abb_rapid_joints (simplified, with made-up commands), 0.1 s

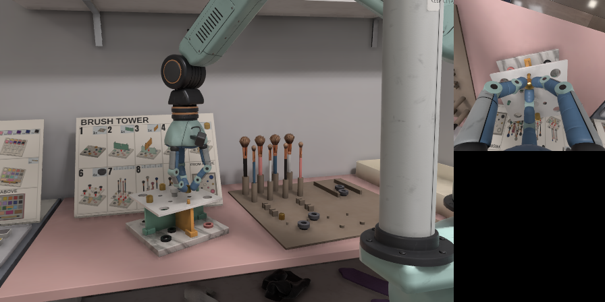R joints -44 42 88 -2 48 -29, 390 398 136, -4 1 -100, 27 96 0, 11, tips 0 -13 146, 11 6 146, -12 7 146. Torso joints 313. Base. Camera -365 461 369, 96 -20 -20, -21 -98 -2
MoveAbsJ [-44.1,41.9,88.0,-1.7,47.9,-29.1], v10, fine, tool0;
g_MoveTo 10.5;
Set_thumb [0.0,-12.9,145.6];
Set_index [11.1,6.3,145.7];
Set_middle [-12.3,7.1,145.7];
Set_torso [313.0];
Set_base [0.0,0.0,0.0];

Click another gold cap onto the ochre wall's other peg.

MoveAbsJ [-44.2,42.1,88.8,-2.3,46.6,-28.5], v40, fine, tool0;
g_MoveTo 0.0;
Set_thumb [0.0,-3.6,140.5];
Set_index [-1.6,-1.1,138.0];
Set_middle [-0.2,0.4,138.6];
Set_base [0.0,-0.1,0.0];
